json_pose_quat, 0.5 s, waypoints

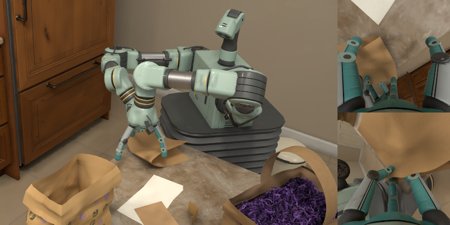R 329 192 923, -52 58 -63, 40 -48 -78, 0, tips 0 -6 148, -2 3 142, -10 1 147. L 427 324 970, 4 2 -100, 85 52 4, 142, tips 0 82 146, 71 -41 146, -71 -41 146. Camera 708 1365 1711, -29 -82 -49, -96 27 11
{"right": {"position": [0.329, 0.192, 0.923], "rotation": [0.401, -0.846, -0.314, 0.160], "gripper": 0.000, "thumb": [0.000, -0.006, 0.148], "index": [-0.002, 0.003, 0.142], "middle": [-0.010, 0.001, 0.147]}, "left": {"position": [0.427, 0.324, 0.970], "rotation": [0.013, 0.489, 0.872, 0.018], "gripper": 0.142, "thumb": [0.000, 0.082, 0.146], "index": [0.071, -0.041, 0.146], "middle": [-0.071, -0.041, 0.146]}}

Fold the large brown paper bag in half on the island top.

{"right": {"position": [0.337, 0.197, 0.919], "rotation": [0.389, -0.821, -0.375, 0.186], "gripper": 0.046, "thumb": [0.000, 0.028, 0.122], "index": [-0.027, -0.016, 0.115], "middle": [0.029, -0.016, 0.111]}, "left": {"position": [0.416, 0.343, 0.971], "rotation": [0.010, 0.433, 0.901, 0.021], "middle": [-0.071, -0.041, 0.147]}}
